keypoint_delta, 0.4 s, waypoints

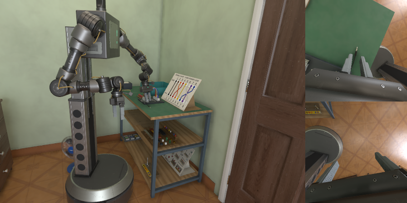R -189 401 1001, 10 98 -20, 52 -22 -82, 110. L -19 422 1472, 21 93 -28, -81 0 -59, 23. Base. Camera 1265, 1 28 96, 100 -5 0

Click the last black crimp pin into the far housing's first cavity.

R500500500 L478547513554471466537471463 B500500500
